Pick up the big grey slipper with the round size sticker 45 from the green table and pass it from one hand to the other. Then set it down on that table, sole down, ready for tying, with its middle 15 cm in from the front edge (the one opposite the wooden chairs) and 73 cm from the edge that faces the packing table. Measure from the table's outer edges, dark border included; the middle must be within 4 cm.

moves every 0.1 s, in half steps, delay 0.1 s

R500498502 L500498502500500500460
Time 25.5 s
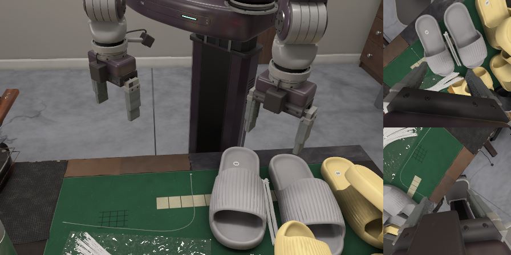C536 R461607406500600501422499562094e462494448 L543601378500600500579500439094e541479402

L502502502496506500460
L506510502492514497460
R500498504 L510516505490520495483
L510522507486528495500
L507524509484532495500
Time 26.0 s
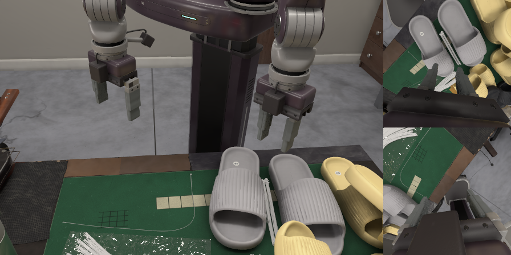C536 R461607406500600501422499562094e462494448 L544604377502600494571495430044e542481401

L507526510482534495500
L507524510482534497500
L505524514484534497500
L503524512482532497500
L499524512482532499500
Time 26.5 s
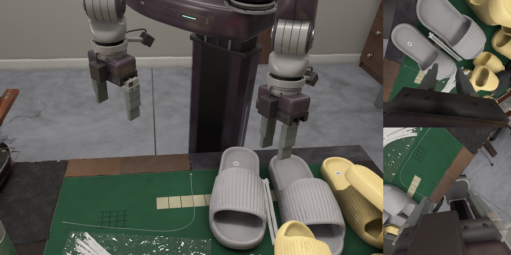C536 R461606406500600501422499562094e462494448 L546612379501598478546480413044e543489412

L497522516480532501500
L497522516480532501500
L495520518478530501500e517528513
L493520518478528503500e522528495
L491520515476528502500e529532488
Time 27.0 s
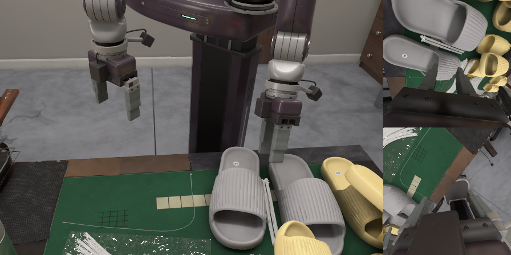C536 R461607406500600501422499562094e462494448 L546618382493593463522465409044e546498420

L489518515474526502500e533536488
Re500500500 L487516517472524502500e536540494
Re500500498 L485514519470524504500e540546497
Re500500496 L483510519468522504500e546552499
Re500500496 L483508517468518504500e548556503
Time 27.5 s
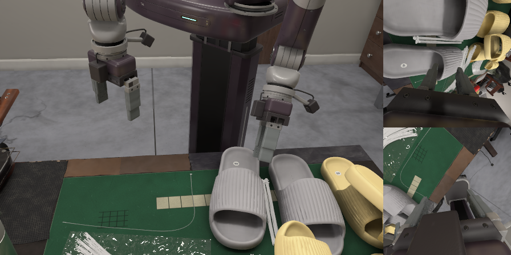C536 R461606406500600501422499562094e462494448 L542624386479579443499442419044e555508418

Re500500496 L483506515466516504500e550562507
L481506517466514504500
L481502517464512504500
L481498517464510504500
L483496517464506504500
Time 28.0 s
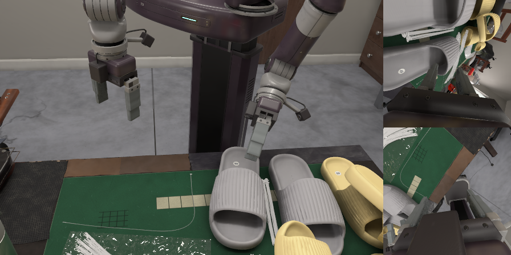C536 R461606406500600501422499562094e462493448 L538625390468558425491419442044e567524421

L483496515462502504500
L483494513462500504500
L485492513466498502500
L489492513472498500500
L491494509478498501500
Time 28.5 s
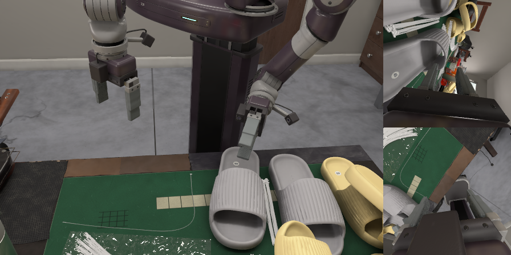C536 R461606406500600501422499562094e462493448 L534625393466530411492405471044e576543431

Re500500498 L496496506486498501500e526538508
hold
hold
hold
hold
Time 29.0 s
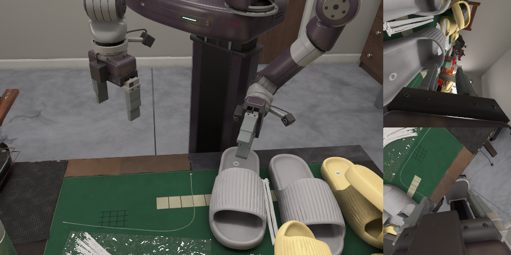C536 R461607406500600501422499562094e462493448 L533624394467523409492403479044e580550434

hold
hold
L500496504
hold
hold
L498500500500498500500
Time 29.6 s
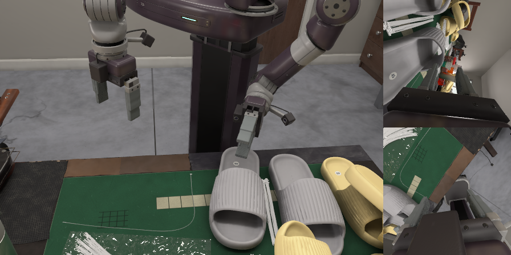C536 R461607406500600501422499562094e462493448 L533624394467523409492403479044e580550435

L499508490500492500500
L497518478500486500500
L498522474502480500500
L502522474502474500500
L500520462500478498500
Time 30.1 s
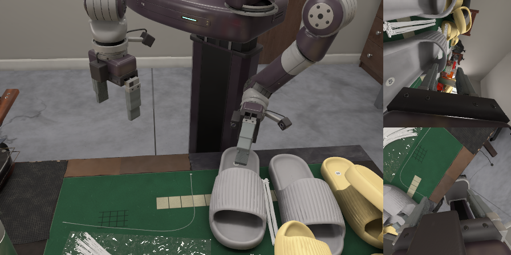C536 R461606406500600501422499562094e462493448 L533627389474523406495403478044e570554423

Re500500498 L496518446498486496500e369514419
Re500500496 L493512447498492498500e407504448
L495506460
L499502480
hold
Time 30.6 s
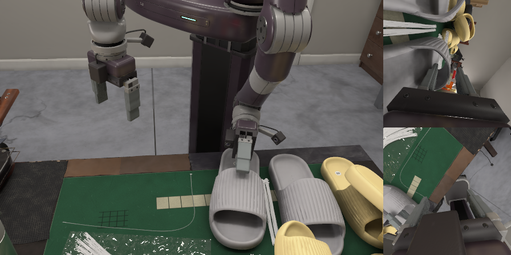C536 R461607406500600501422499562094e462493447 L531631377485522404497402478044e545557407

hold
Re500506506 Le496500500
hold
hold
hold
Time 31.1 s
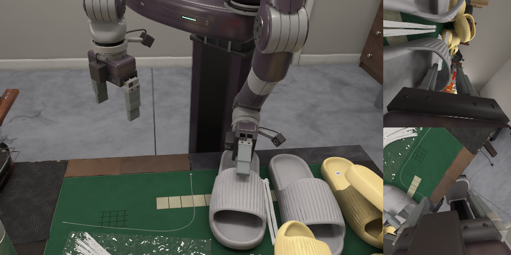C536 R461607406500600501422499562094e462494448 L531631376485522404497403478044e544556406

L500498502500500500463
hold
hold
hold
hold
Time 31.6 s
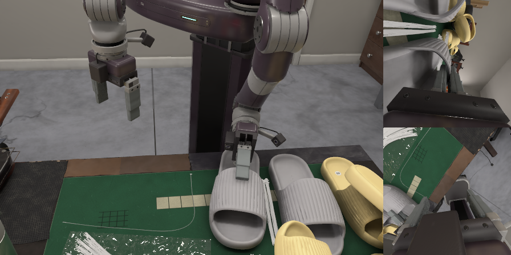C536 R461607406500600501422499562094e462494448 L532632376485522404497403478011e544556406

hold
R488500495494502504460 L499470508500500500496
R477500488488504505460 L495442512500502500500
R465498484480506507460 L485424513498512500500
R457498481475506508474 L475418512498524502500
R455494479473506508500 L471428510498532502500
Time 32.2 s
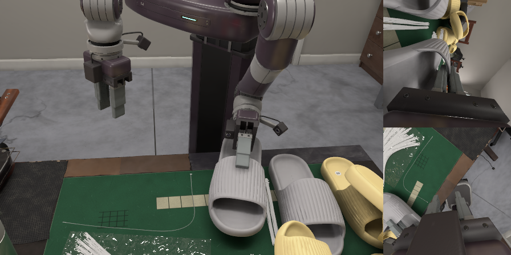C536 R456607403497600493423502564033e460493449 L530622378482524404496403477010e545547405

R455490479474506506500 L470442506496538502500
R457486481472506504500 L468454506496540500500
R459484483472504502500 L468456506496540500500
R461482487472502500500 L465458508498540500500
R463478490472502498500 L465460508498540500500
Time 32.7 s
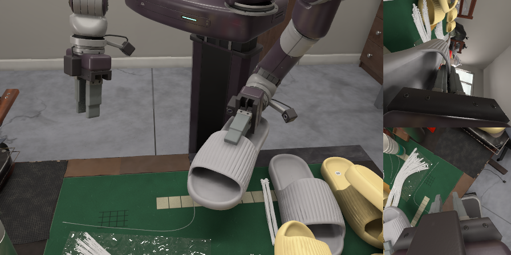C536 R445605397491595470426515566028e455491452 L522608380453523415489403480009e561531408

R466476492472502496500 L465462508498540502500
R470474492472500494500 L466464506498540502500
R474474494474498492500 L464466506500538500500
R478474497475498488500 L462466506500538500500
R484474499475498486500 L461468508498540500500
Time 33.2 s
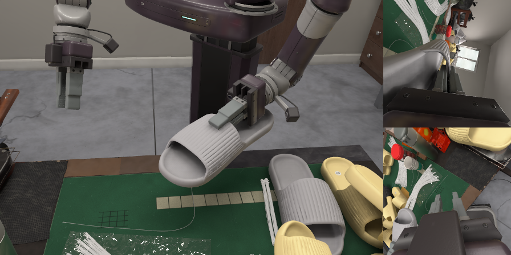C536 R437599394495585447428534560028e449490459 L513598381426523436483403485009e562519407

R488474503477496486500 L461470508498540500500
R494474506479496485500 L461470508498538500500
R498476506479494483500 L461472508500538500500
R501476508481494481500 L461472508500540500500
R503476510483494479500 L461474508498540500500
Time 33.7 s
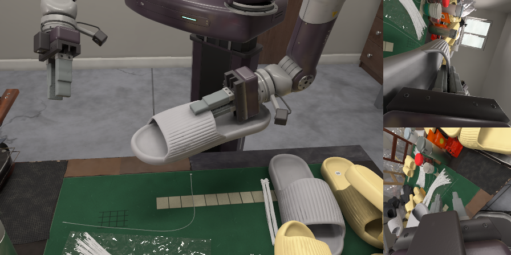C536 R434593394508572431432555549028e441488462 L502591382409523465479403491009e556510403

R509478511483492479500 L461476508498538500500
R511480511483490479500 L461478508500538502500
R513482511485492477500 L461478508500538502500
R517482511488492475500 L461480508498538500500
R519482511490490475500 L461482508498536500500
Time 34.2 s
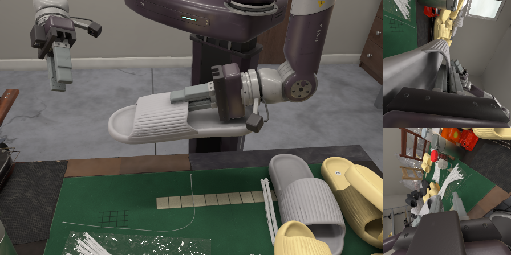C536 R437587396526558422442574535028e434489464 L491585383403522500478403499009e547506398

R521484513490490475500 L463484508500536500500
R523488514492490475500 L464484506500536500500
R525488512492490475500 L464484506500538500500
R527488510492488475500 L463488508500538500500
R527490512494488476500 L465490508500536502500
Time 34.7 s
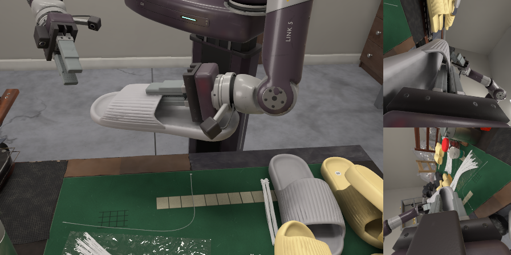C536 R443583399544543421458588525028e430493464 L481581385409523534479403507009e536506393

R529492512496488476500 L466492506498536502500
R529492510496490476500 L468492506498536500500
R530494508496490476500 L470494506500534500500
R528496508495490478500 L474496506500530500500
R522496507497492482500 L480496507500524500500
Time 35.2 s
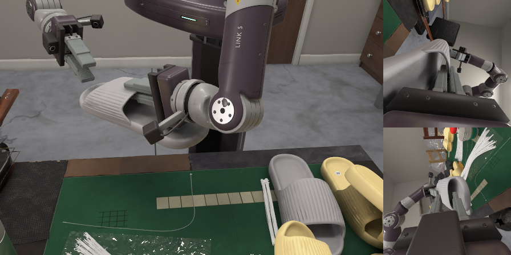C536 R451581401559528425477596518028e427499461 L472579386426523563483403514009e524512389

R518496507499494488500 L486496507500518500500
R510498505498496494500 L492498505
R504498502
hold
hold
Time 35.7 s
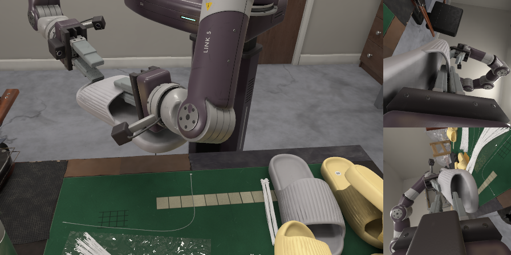C536 R454581401565521427486598515028e426502459 L468579386435523573484403516009e519515388

hold
hold
R500498504
R500496504
hold
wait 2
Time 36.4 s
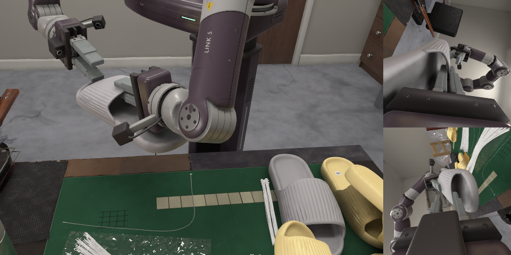C536 R454581402565521427486598515028e426502459 L468579386435523572484403516009e519515388

R516510499
R530520496498500498500
R533516488494500494500
R525504482489500489500
R521498479485500487500
R517496483483500485500
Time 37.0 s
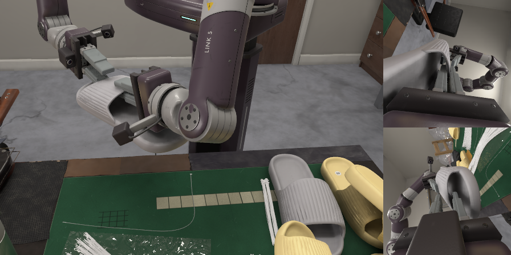C536 R460584398566515427490599511028e429508455 L468579386435523572484403516009e519515388

R513494489485500487500
R508494495489500489500
R504496498
hold
R502496502
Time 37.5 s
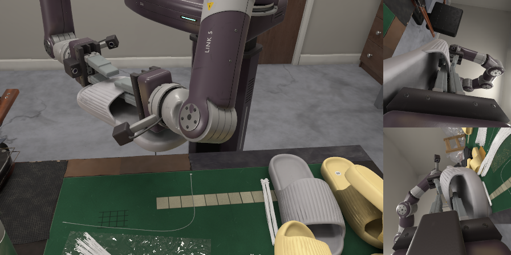C536 R463583395567500426500600501028e431516451 L468579386435523572484403517009e519515388

R502496502498500500500
hold
R502498500498500500472
R502500500494500496500
R502500500489500489500
R500494500483500485500
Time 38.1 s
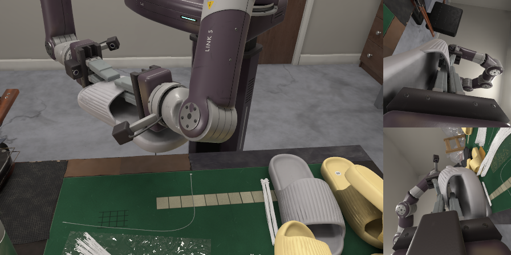C536 R464584395567499426501600499014e431517451 L469579386435523572484403517009e519515388

R500494500483500485500
R500492502487500489500
hold
hold
hold
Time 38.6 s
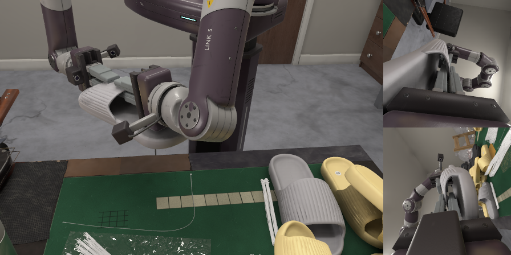C536 R463585395566488426508599491011e430524449 L468578386435523572484403517009e519514388

L500502504500500502535
hold
hold
hold
L500498502
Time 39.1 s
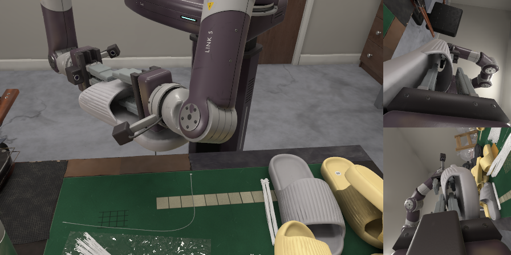C536 R464584395566485427510599489011e431524449 L468579386435523572485403517044e519515388

L511494491
L524488477
L534484464
R500498502498502500500 L539480454
R494500504498508500500 L535478450500494500500
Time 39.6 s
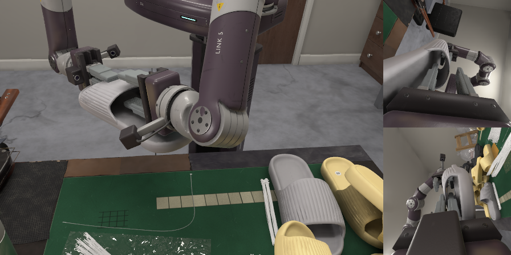C536 R464584395566485426510599489009e431525449 L473577381435522572485403517044e522516386

R486502507498516500500 L529474448500486500500
R477508513496526498500 L519472447500480500500
R473518514496530496500 L513474453500478500500
R471530510496532498500 L507474456500478500500
R471540508496534498500 L504474462500478500500
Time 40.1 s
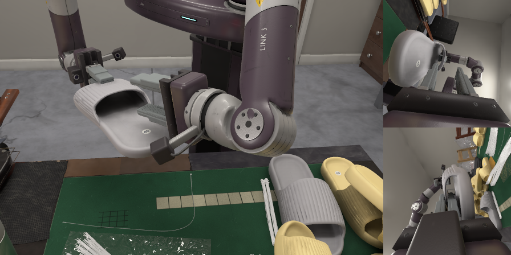C536 R460586396554484417508599486009e431527450 L480572368427522565483403515044e530516383

R475552508496534498500 L506474470500484500500
R477562509496532498500 L507476480500490500500
R482576507496532498500 L503484490500494500500
R488588505496530498500
R490594505498522498500e541600523 Le500500498
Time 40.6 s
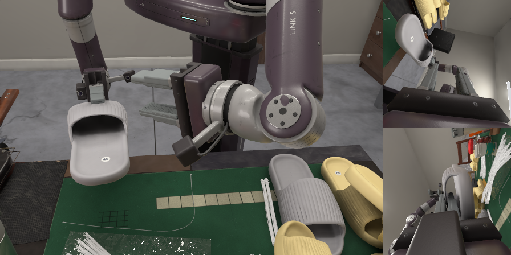C536 R452602397524480405504598481009e437545449 L482565359418522553481403512044e533513383

R488594505500514498500
R490586503
R494580504 L500496504
R496566504
R498548504
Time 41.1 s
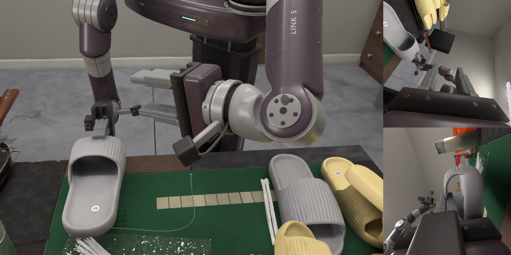C536 R450626398513479403503598479006e443569455 L482565359418522553481402512044e533513383

R500524502
hold
hold
R500498502 L500498504
hold
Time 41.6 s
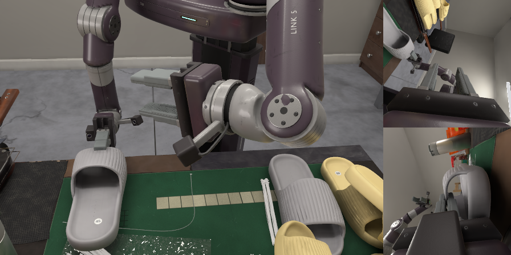C536 R450632398513480403503598480008e443575458 L482565359418522553481402512044e533513383

hold
hold
L500496504
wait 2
L500498504
hold
R500500502
R500504502
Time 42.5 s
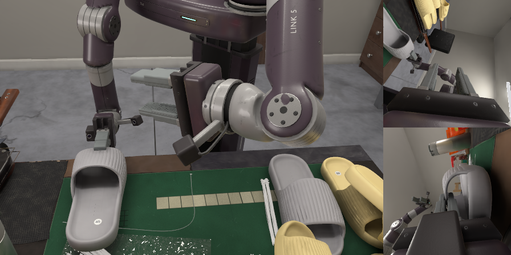C536 R449632398513480403503598480009e443576458 L482565359418522553481402512044e533513383

R500508504
R500508504
R500508502
R500508502
R500510502
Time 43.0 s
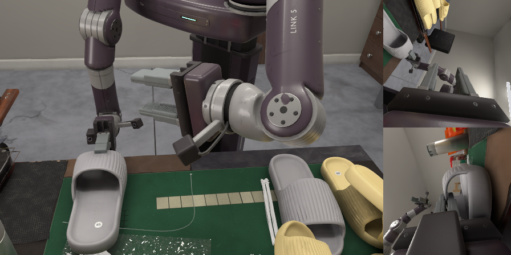C536 R450635398513480403503598480009e444578459 L482565359418522553481402512044e533513383

R500498502
hold
hold
hold
hold
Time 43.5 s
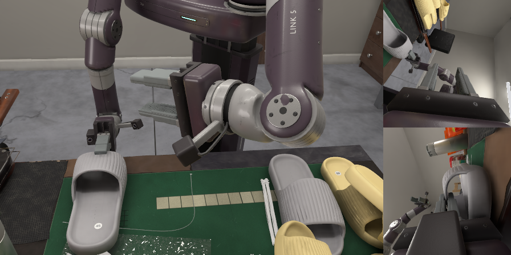C536 R449636398513480403503598480009e444579459 L481565359418522553481402512044e533513383

hold
R500496504506500500527
R500496504514500501500
R498496502520500501500
R500498504526500504500
R499500508530500504500
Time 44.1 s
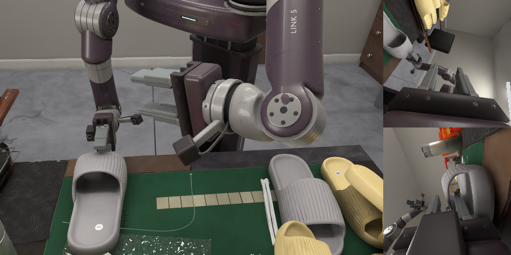C536 R449635398513492401502600492036e443573457 L482565359418522553481402512044e533513383

R499502512530500504500
R497504518526500504500
R496504528522500503500
R495498544518498501500
R492490558512498501500
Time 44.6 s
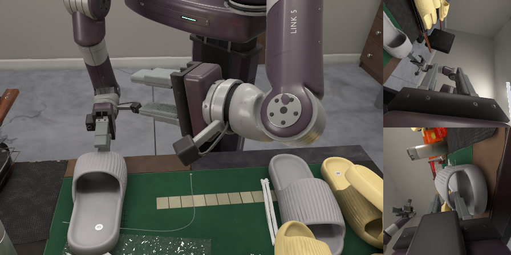C536 R449636403512516402498599516036e439559453 L482565359418522553481402512044e533513383

R490478565508500501500
R492460566504500502500
R493436550504500502500
R496418532506500500500
R499422516506500500500
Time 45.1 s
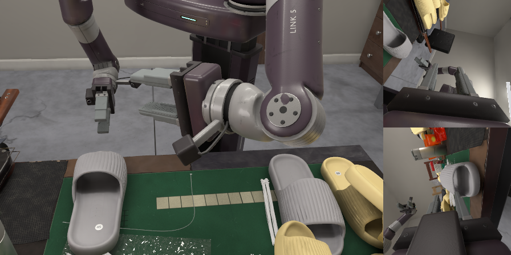C536 R447626418512524404497597524036e431548457 L482565359418522553481402512044e533513383

R500440506504500500500
R500466500
hold
hold
hold
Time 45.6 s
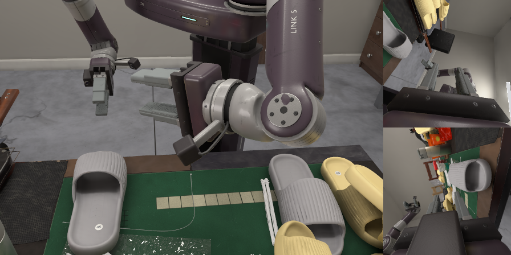C536 R447615419512527405497596527036e430534457 L482565359418522553481402512044e533513383

hold
hold
hold
hold
hold
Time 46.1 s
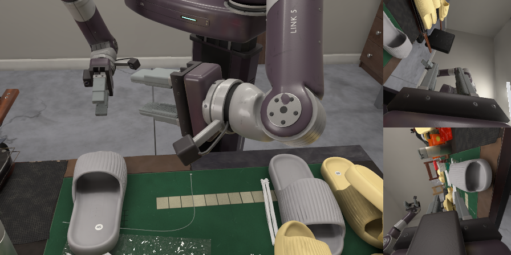C536 R447615419512527404497596527036e429534457 L482565359418522553481402512044e533513383

hold
hold
